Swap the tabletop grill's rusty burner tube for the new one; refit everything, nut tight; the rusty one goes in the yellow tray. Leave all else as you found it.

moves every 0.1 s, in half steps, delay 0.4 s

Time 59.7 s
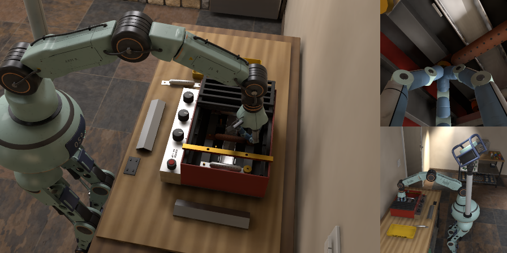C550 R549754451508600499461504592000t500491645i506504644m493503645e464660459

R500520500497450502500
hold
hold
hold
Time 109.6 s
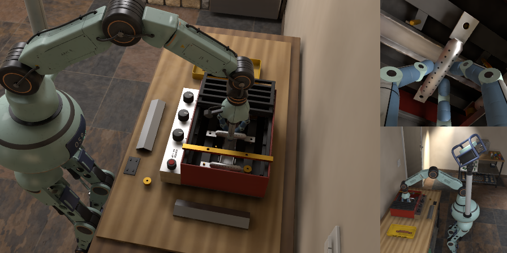C550 R533754456497600497519503598023t500476647i515509646m485509646e459650462

R500512500
R500512500
R500510500
R500508500
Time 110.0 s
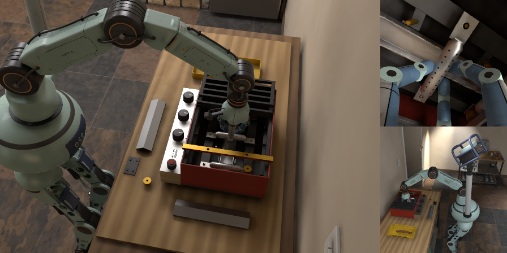C550 R533756456497600498519503598023t500476647i515509646m485509646e460651462

hold
R500500500
hold
hold
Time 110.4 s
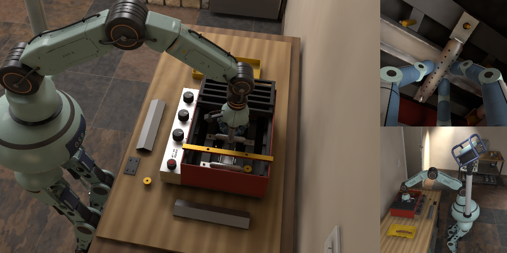C550 R533758456497600498519503598023t500476647i515509646m486509646e460653462

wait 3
Ri500496499m500496499
Rt500503499i500498500m500498500
Rt500499500i501500500m499500500
Rt500497500i502501500m498501500
Rt500496500i504502500m496502500
Rt500497500i504502500m496502500
Rt500499500i504502500m496502500
Rt500501500i504502501m495502501
hold
hold
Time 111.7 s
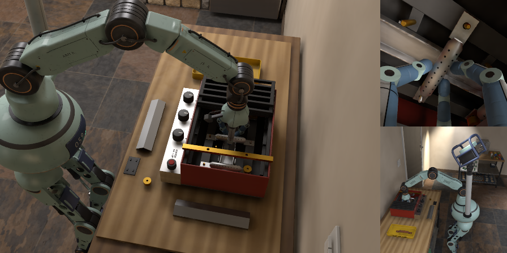C550 R533758456497600498519503598028t500473647i517510646m484510646e460653462

Ri502501500m498501500
R498492501
R498480501
R500458500
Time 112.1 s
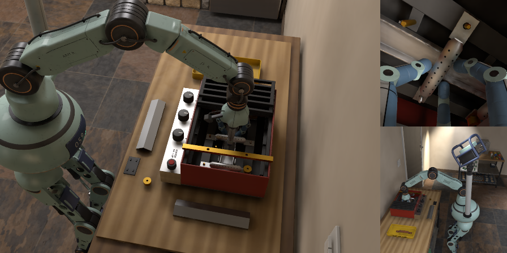C550 R533759456497600498519503598035t500472647i521512647m479512646e460653462

R499438498
R488420493498498501500
R472416487498492501500t500503500i498499500m502499500
R447426475496482498500t500506500i496498500m504498500
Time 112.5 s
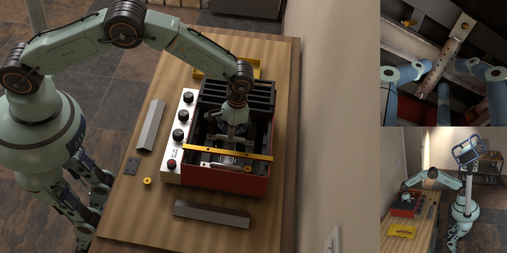C550 R533755456497600498519503598038t500473647i523513647m477513646e460651462

R422442461495474496500i496498500
R402464452492470496500t500503499i497498499m503498499
R389484448491466497500t500501500i499499500m501499500
R384496444491462497500i499499500m501499500
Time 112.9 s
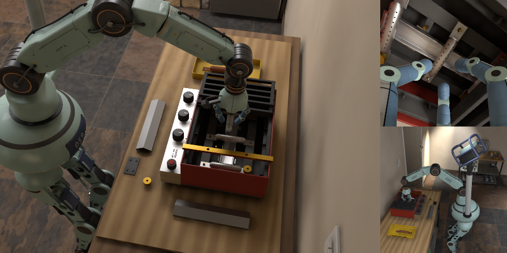C550 R527737453498600496512504599034t500475647i522512647m478513646e450637462

R387500445489462498500
R384506444489462498500i499500500
R383514445487464499500
R386532446487466499500
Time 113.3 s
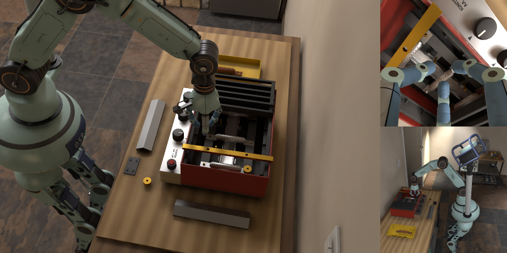C550 R507732443503600491491509599028t500478647i519511646m481511646e436624460

R392554449487466499500
R411572456488472500500
R436578468491480501500
R462580482494488502500
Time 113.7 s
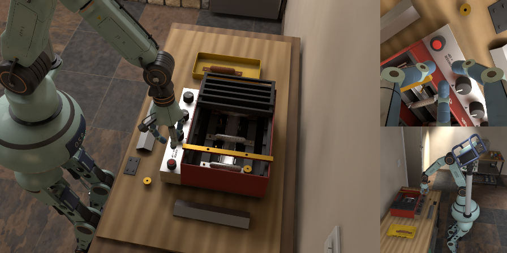C550 R479735429511598483461519590027t500479647i519511646m481511646e415612458

R484574494
R496556498
R500534500
R500518500
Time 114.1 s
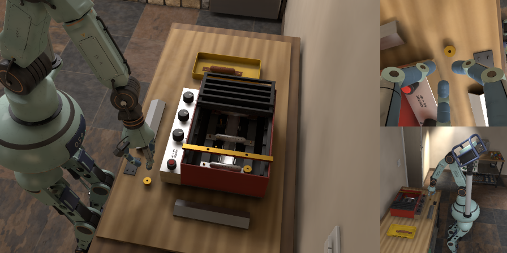C550 R465750421514597479447525581027t500479647i518511646m481511646e416613454

R500506500500498500500
hold
hold
R504504492
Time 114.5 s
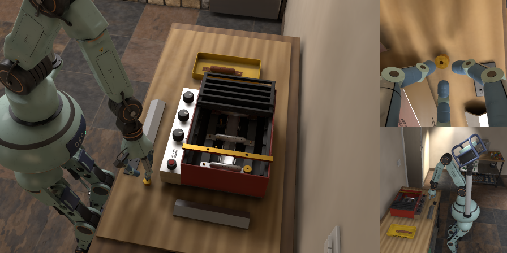C550 R464761421513597479447525581027t500479647i518511646m481511646e427620449

R508508487499500498500
R510516489
R506524494
R502526496
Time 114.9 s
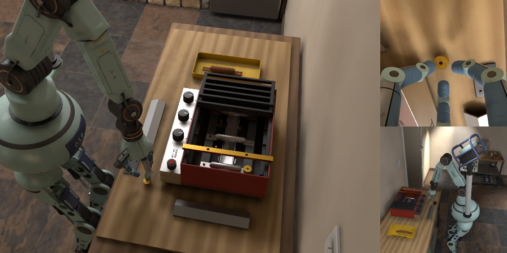C550 R464761421514597479446525580027t500479647i518511646m481511646e427620448

R502524499
R502518499
R500512500
hold
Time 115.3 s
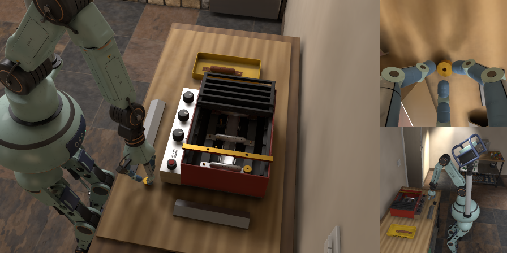C550 R465766419514597479446525580027t500479647i518511646m481511646e431623446

hold
hold
Rt500506499i496498500m504498500
hold
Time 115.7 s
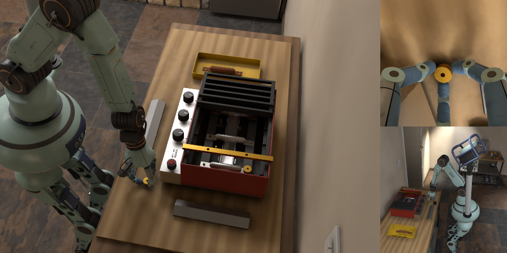C550 R465769419514597479446525580027t500479647i518511646m481511646e433625445

Rt500506500i496498500m504498500
Rt500501499i498498499m502499499
Rt500504498i494496497m506496497
Rt500507496i492495495m508495495
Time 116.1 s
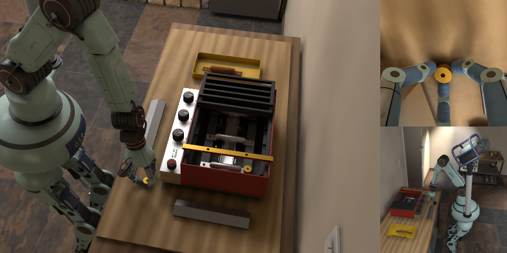C550 R465769419514597479446525580022t500482647i517510647m483510647e433625445

Rm508495496
Rt500506497
Ri493496497
hold
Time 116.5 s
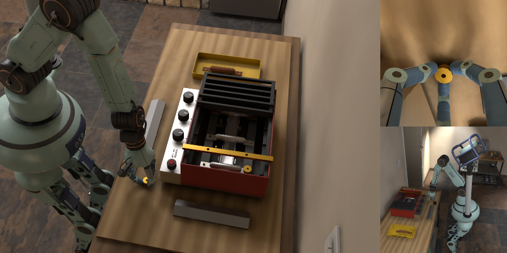C550 R465769419514597479446525580021t500482646i516509646m484509646e433625445

hold
R500490500
R500478500
R500464500
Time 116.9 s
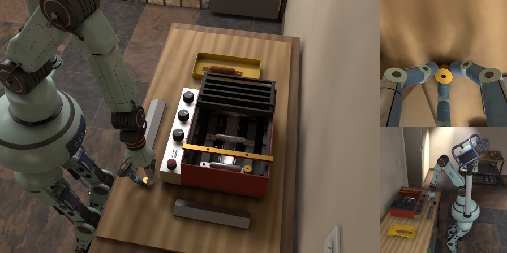C550 R465769419514597479446525580020t500483646i516509646m484509646e433625445

R500454500
R500444500
R498432501
R504420502
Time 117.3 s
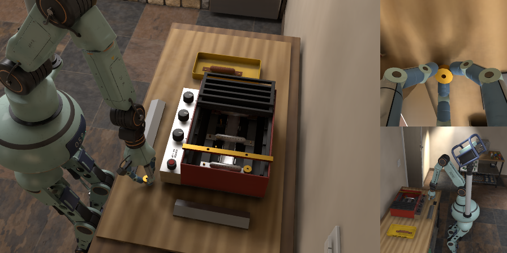C550 R465766419514597479446526580020t500483646i516509646m484509646e431624446

R517414508501496502500
R537416516501490502500
R564426525501482502500
R586442532502476503500
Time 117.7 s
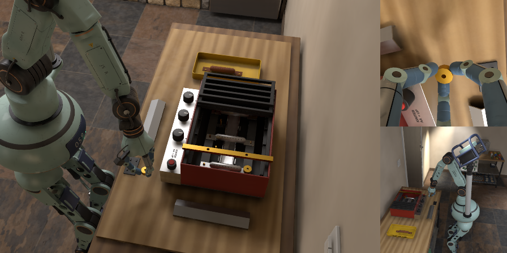C550 R466752419514597478446526580020t500483646i516509646m484509646e421616451

R602462536503472501500t500505498i492497496
R613480541503470501500
R616492541503470501500
R616498541502468499500
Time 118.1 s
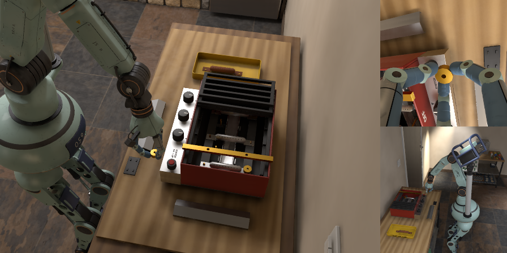C550 R476734423516597480438525575020t500483646i516509646m484509646e411610457

R613502541501468497500
R616502541501468497500
R616502541501470497500
R613504541501470497500
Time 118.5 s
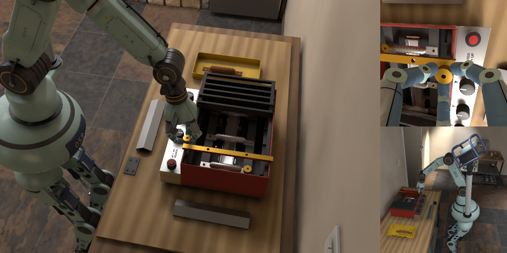C550 R504730433518597487421523557020t500483646i515510646m484509646e425617458

R610514540499470496500
R602530536499472496500
R582550527498478497500
R562568522498484497500
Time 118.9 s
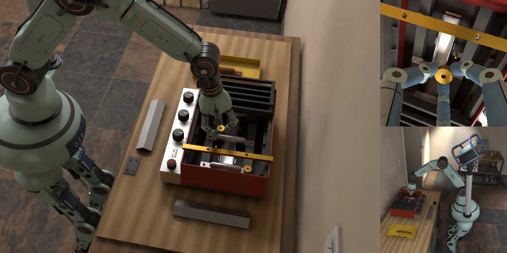C550 R529730443522597492410523537020t500483646i515510646m484509646e440627459

R534574511501490497500
R514566503501496497500
R503548498
R500530500
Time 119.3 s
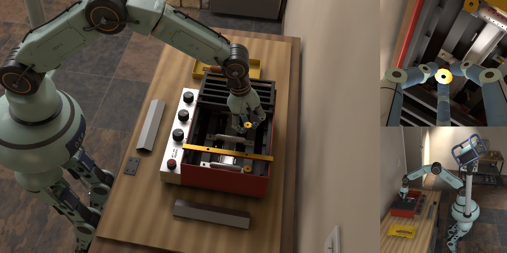C550 R546738450524597494405524522020t500483646i515510646m484509646e451639460

R497512499
hold
hold
hold
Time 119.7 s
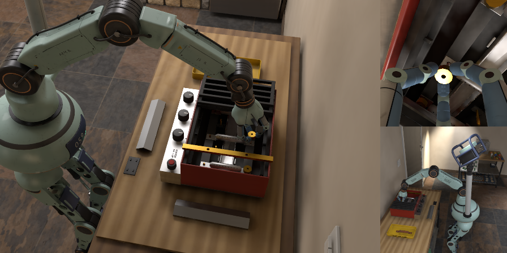C550 R549751451525597495405526519020t500483646i515510646m484509646e458648460

R503502501i493496497
R503504501
R501510502
R500514500
R500516500m509495495
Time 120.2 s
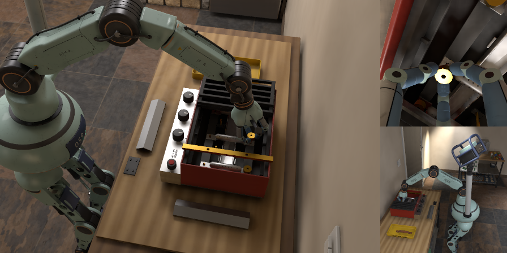C550 R549751451525597495405526519020t500483646i515510646m484509646e458648460

R500514500
R500510500
hold
R500502500
